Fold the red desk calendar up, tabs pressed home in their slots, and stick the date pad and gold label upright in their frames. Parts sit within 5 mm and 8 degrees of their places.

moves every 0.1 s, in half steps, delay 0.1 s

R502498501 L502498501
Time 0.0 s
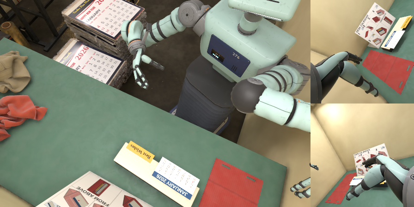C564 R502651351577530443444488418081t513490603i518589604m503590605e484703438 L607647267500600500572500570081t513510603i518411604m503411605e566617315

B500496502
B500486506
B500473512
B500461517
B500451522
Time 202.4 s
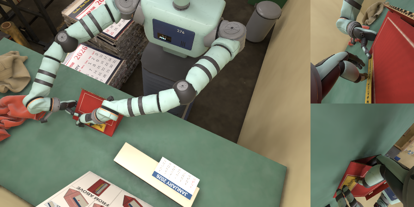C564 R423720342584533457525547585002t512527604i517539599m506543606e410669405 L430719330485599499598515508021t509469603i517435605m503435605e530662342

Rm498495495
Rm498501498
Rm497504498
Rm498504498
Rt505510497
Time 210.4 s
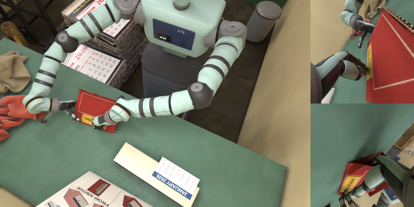C564 R423720342584533457525547585040t509493604i518542603m504550605e410669405 L445718328491600500598509519000t512460602i520456606m502460605e541652334

L502454492t499520502i500486501m500483502
R505496506 L510432482499500502500t499522501i500484500m500485501
R505494512 L537432474496496507500t500515501m501487500e543456482
R502492520498500499500 L568440468493492515500i499495499e571448471
R496490526490496499500 L586448465492490519500
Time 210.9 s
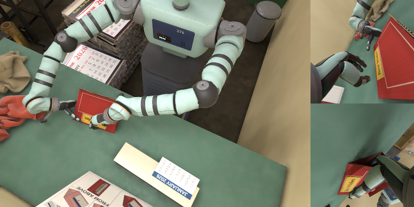C564 R423720343584533457525546585040t509493604i518542603m504550605e409668406 L448707324489599499597511519027t511481603i520440606m503443606e546644331

R491490531484490499500 L594454466492490519500i499500500
R486492531479488500500 L595458468493490517500t501500501i499500500
R485492529477488501500 L593456468493490517500
R483490528475486501500 L594458466492490519500t501499501
R484490526475486501500 L594458466492490519500
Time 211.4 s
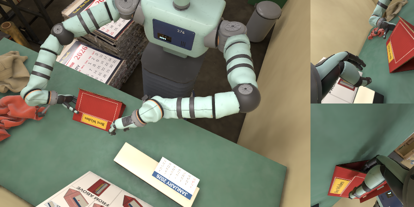C564 R419718350587526459518559578040t509493604i518542603m504550605e404667415 L471694314473596489592529527032t512483604i518439606m503439606e576638325

R486490525473486500500 L595460464492490519500
R487490523473484500500 L595464464492490519500
R485492521475486501500 L597474462492490520500
R487492517475486501500 L598486459492490520500
R489490515474486503500 L599500457492490520500
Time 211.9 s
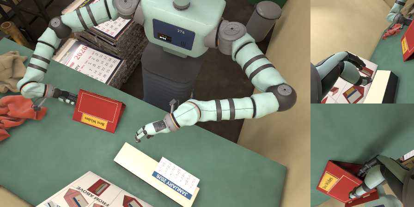C564 R414716356593517466509577563040t509493604i518542603m504550605e401665421 L496684304457588478582548532031t512483605i518439606m503439606e607643329

R489492515474486503500 L599510457492488520500
R489492515473486500500 L599516457491488522500
R490490514473486500500 L597516456489488522500
R490490514475486501500 L597516456490488520500
R490492514477486499500 L597516456492488520500
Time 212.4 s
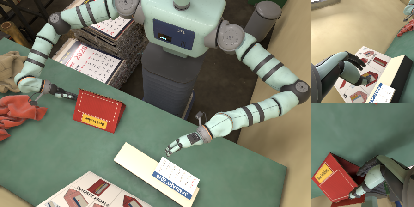C564 R411714360596511476500591542040t509493604i518542603m504550605e399664426 L522685292444575466567566535031t512483605i518439606m503439606e630657342

R493494508485492500500 L592516457492488520500
R499496504 L587516460490490520500
L570514469492492514500
L548510479495492509500
L526504489498494506500
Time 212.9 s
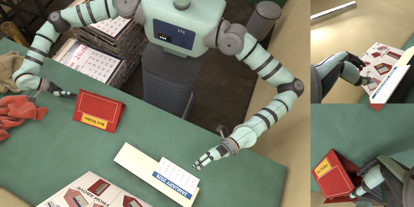C564 R409713362598508481498595531040t509493604i518542603m504550605e399663427 L545689281436562455552578535031t512483605i518439606m503439606e640675356

hold
hold
hold
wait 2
L497498503
hold
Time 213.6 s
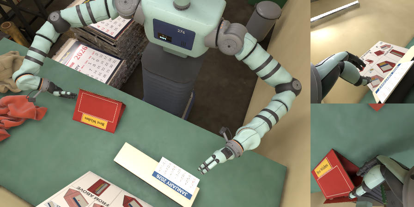C564 R409713362598508481498595531040t509493604i518542603m504550605e399663427 L548690279436561453549580536031t512483605i518439606m503439606e640677358

hold
hold
L496518501
L490542499
L486554498
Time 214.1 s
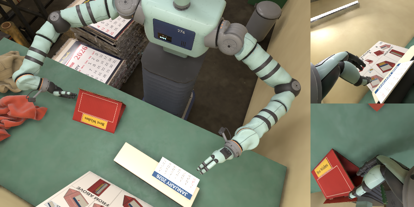C564 R409713362598508481498595531040t509493604i518542603m504550605e399663427 L547692279436561453549580535031t512483605i518439606m503439606e639679358

L485560500
L486560498499500502500
L485556495
L483540488
L482522482
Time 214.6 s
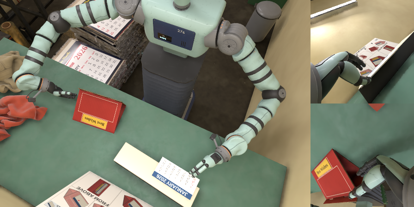C564 R409713362598508481498595531040t509493604i518542603m504550605e399663427 L542709277435560453548580535031t512483605i518439606m503439606e631694358

L485510479
L489504480
L493500489
hold
hold
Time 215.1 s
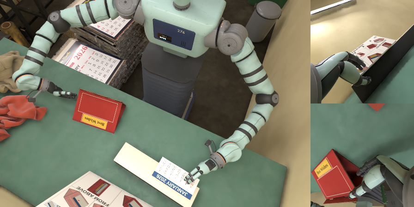C564 R409713362598508481498595531040t509493604i518542603m504550605e399663427 L539712272435560453548580535031t512483605i518439606m503439606e627695354

hold
hold
L502498501
L504498499
L504498501
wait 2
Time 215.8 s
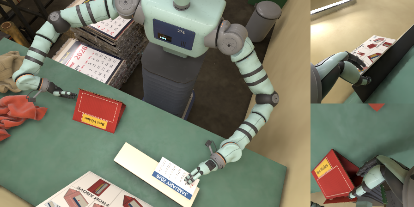C564 R409713362598508481498595531040t509493604i518542603m504550605e399663427 L539712272435560453548580535031t512483605i518439606m503439606e627695354

Lt501496500i500505500m500504500
Lt501494500i500507500m500506500
Lt500494500i500507500m500506500
Lt500495499i500507499m500506499
Lt500495499i500507499m500506499
Lt500496500i500506500m500506500
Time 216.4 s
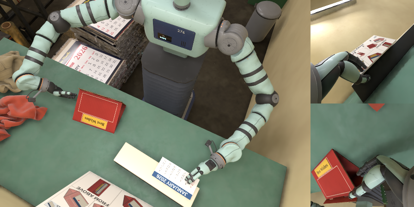C564 R409713362598508481498595531040t509493604i518542603m504550605e399663427 L539712272435560453548580535018t513476605i518447606m503446606e627695354

Li499500500m500505500
Lt500497501m500499500
Lt500496500m500499499
Lt500494500
Lt500495498i500504499m500503499
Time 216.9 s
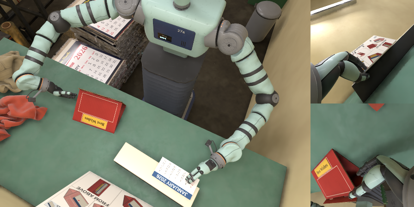C564 R409713362598508481498595531040t509493604i518542603m504550605e399664427 L539712272435560453548580535011t513472605i517448606m503448606e627695355

Lt501487495i500510497m500507498
Lt502480491i500516494m501510496
Lt502479490i499516493m501511495
Lt502482492
L499502502501500498500t501484493i499516493m500511495
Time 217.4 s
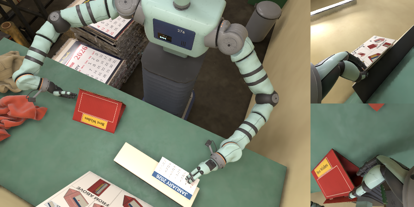C564 R409713362598508481498595531040t509493604i518542603m504550605e399663427 L539712272435559453548581535004t514466602i518450605m504448605e627695355

Li500516493
hold
hold
L501492502
L501480502
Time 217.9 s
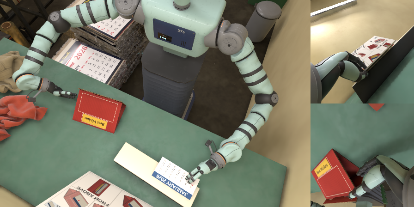C564 R409713362598508481498595531040t509493604i518542603m504550605e399664427 L539711272434559452547581534003t513466603i519451605m503449605e627696355

L503468505
L506458508
L509450513t501484493m501505498
L509444519
L501444525
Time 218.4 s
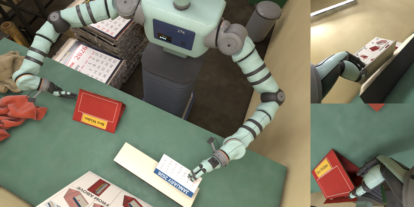C564 R409713362598508481498595531040t509493604i518542603m504550605e399663428 L540703274435560453548580535000t514465602i519453604m503454603e631689354

L491446531502498501500
L477456535i498513494m500506497
L465466540502498501500
L464474537502498501500
L470482529502498501500
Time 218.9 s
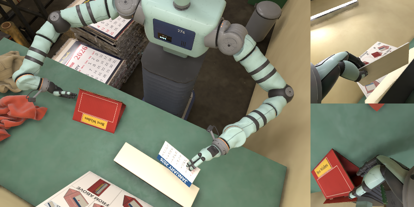C564 R409713362598508481498595531040t509493604i518542603m504550605e399663427 L536691282436561453548580537000t513464602i519454604m504453604e635683354

L485488516
hold
L501498502
L501498502
L499496504e498494493
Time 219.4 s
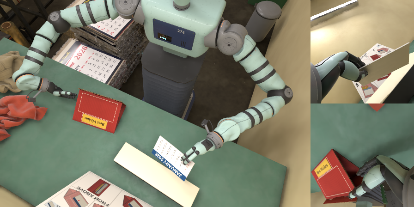C564 R409713362598508481498595531040t509493604i518542603m504550605e399663427 L532688286436561452547579538000t513464602i519454604m504453604e634683353

L481492515500498500500
L460488530500496500500t503485494i497513494m500508496
L439484544500496500500
L423482554498494499500
L416478558498494499500
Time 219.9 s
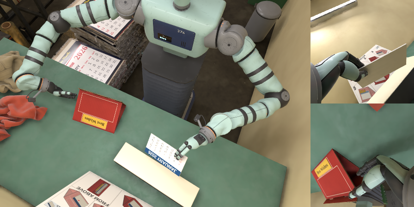C564 R409713362598508481498595531040t509493604i518542603m504550605e399664428 L523687291438561451546579540000t512464603i515454604m503453604e629685350

L413478561500494500500m501505497e418538467
L413478561500494500500e407540470
L413478559498492499500e394542476
L415484560498492499500e387544487
L416488558500494500500e384540498
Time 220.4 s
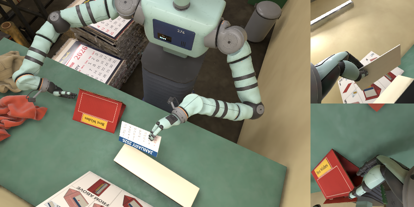C564 R409713362598508481498595531040t509493604i518542603m504550605e399664428 L499682307441561446544580542000t513464603i514454604m504454603e606697342

L417498554500494500500e386538510
L419508553498492499500e392534519
L420514551498492499500e398528528
L420514551500494500500e403520531
L420514551499494502500e408514535
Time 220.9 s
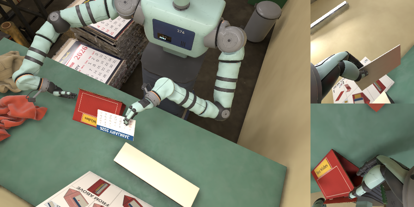C564 R409713362598508481498595531040t509493604i518542603m504550605e399663428 L475683321446561442541580544000t513464603i514454604m504454603e575707345

L420514549499494502500e411508538
L425516548500494500500t501485493i502514493m500504498e419500540
L434518547498494499500e430498537
L453520538e453500530
L472524529e475504522
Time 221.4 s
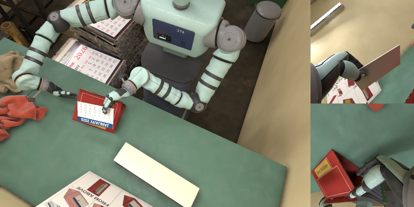C564 R409713362598508481498595531040t509493604i518542603m504550605e399663428 L453688334450560438538580546000t512464603i514454604m504454603e552709356

L484524524e487504517
L492520520e490504514
L496510513e493500508
Le496498501
hold
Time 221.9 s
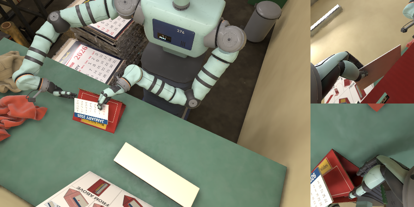C564 R409713362598508481498595531040t509493604i518542603m504550605e399663428 L447694340450560437538580546000t512464603i514454604m504454603e548711361

hold
hold
hold
Lt501485493i502515492
L504496501
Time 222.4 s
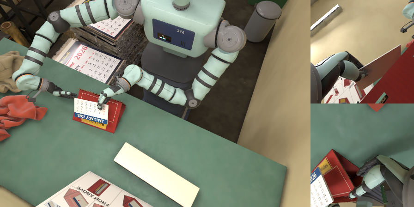C564 R409713362598508481498595531040t509493604i518542603m504550605e399663428 L447694340450560438538580546000t512464603i514454604m504454603e548710360

Li500513493
Lt502484493i497507497m500507497
hold
L504496501500498500500t505484493i500510495
L503498503499500502500
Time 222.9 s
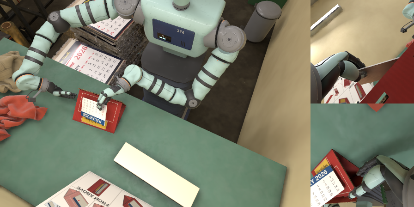C564 R409713362598508481498595531040t509493604i518542603m504550605e399663428 L448694340450560438538580546000t510465603i518456603m504452605e548711360

L501500504499502504500
R511496499 L500500506498504506500t506483493i501512495m500508497
R525496493 L502500507498504508500
R535496490500498500500 L502500509498504508500
R536498490 L500500508496504505500i498509495
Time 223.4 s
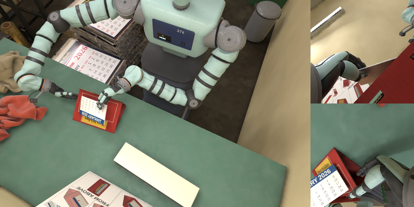C564 R412713360598508481498595531040t509493604i518542603m504550605e399664428 L447695341446557438536582544000t511465603i520457604m503453605e549711360

R532496491499498502500 L500500506497504503500
R525496493
R523496494 L504498501
R523494494
R518494497
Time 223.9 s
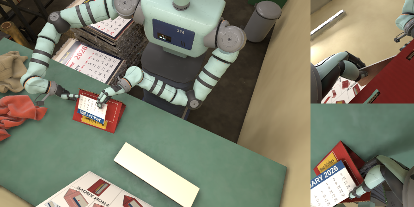C564 R420713358598509482497595531040t509493604i518542603m504550605e399664428 L447695342443555438535584542000t511465603i519456603m503453605e550711360

R511496499
hold
Lt506483492i498511495m501507496
L502496501
hold
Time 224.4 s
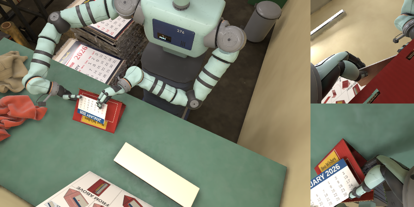C564 R420713357598509482497595531040t509493604i518542603m504550605e399664428 L447695342443555438535584542000t512465603i518455604m503453605e550711360

hold
L504496501501502502500
L504498501501506502500
L502498501499508502500
L501496502499506502500
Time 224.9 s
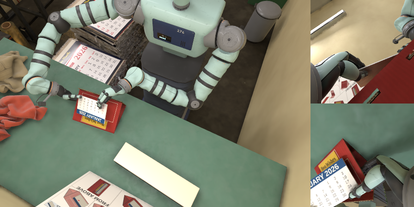C564 R420713357598509482497595531040t508493604i518542603m504550605e399664428 L447695342441554440535584542000t512465603i518455604m504453604e550711359

L503500505499504502500
L505504506
L505502506
hold
L504498501
